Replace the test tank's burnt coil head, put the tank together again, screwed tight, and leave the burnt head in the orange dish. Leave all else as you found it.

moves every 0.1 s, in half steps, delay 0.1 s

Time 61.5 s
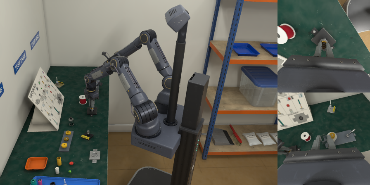C530 R428737735426566507510500599024e521647697 L427773672500600500576500435014e477669632

L500498496500388500500
L500498496500388500500
L500498496500388502500e529520527
L500498496500390502500
L500498496500406502500
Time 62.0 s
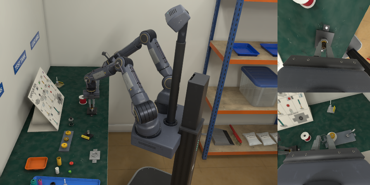C530 R428737735426566507510500599024e521647697 L427773672500600500596500527014e484672638

L500498496500428500511
L500498496500458500500
L500498496500484502500
hold
hold
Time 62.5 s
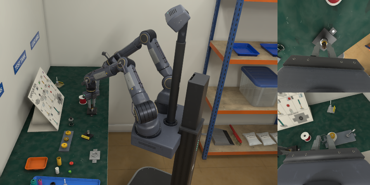C530 R428737735426566507510500599024e521647697 L427773672500600500576500565025e487674641

hold
L500500498500530500500
L500500498500562500500
L500498498500588500500
L502498498500604500500
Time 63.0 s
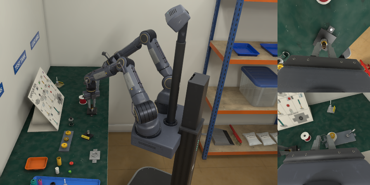C530 R428738735426566507510500599024e521647697 L427773672500600500591500542025e486673640

L502498498500608500500
L502498498500610500500
L500498498500612500500
L500498498500610500500
L500498498500610500500
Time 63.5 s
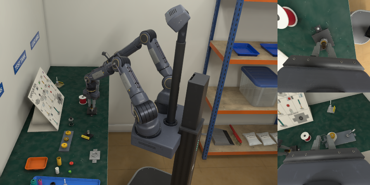C530 R428737735426566507510500599024e521647697 L427773672500600500586500449025e480670634

L502498498500612500500e476496483
L502498496500610500500
L502498498500612500500
L500498498500610500500
L502500498500612500500
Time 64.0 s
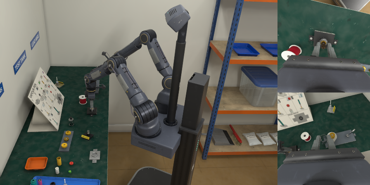C530 R428737735426566507510500599024e521647697 L427773672500600500505500400025e474667629

L502498498500610500500
L502498498500610500500
L500498498498612500500
L500498498500610500500
L500498498500610500500
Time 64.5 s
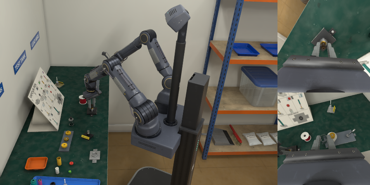C530 R428737735426566507510500599024e521647697 L427773672500600500420499440025e466667623

L502498496500610500500
L502498498500610500500
L502498498500610500500
L500500498500612500500
L502500498500610500500
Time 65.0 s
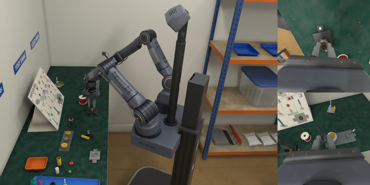C530 R428737735426566507510500599024e521647697 L427773672500600500406500533025e460669616

L502500498500610500500
L502498498500612500500
L502498498500612500500
L502498498500610500500
L502500498500612500500
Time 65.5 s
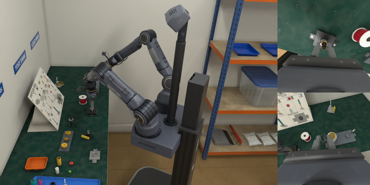C530 R428737735426566507510500599024e521647697 L427773672500600500475500597025e454672611

L500500498500612500500
L500498498500612500500
L502498498500610500500
L502498498500596500500
L502500500500574500500
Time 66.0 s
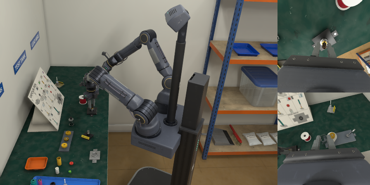C530 R428737735426566507510500599024e521647697 L427773672500600500565500576025e449676607

L500498500502540500500
L502498498500516500500
hold
L502498498500500500475
hold
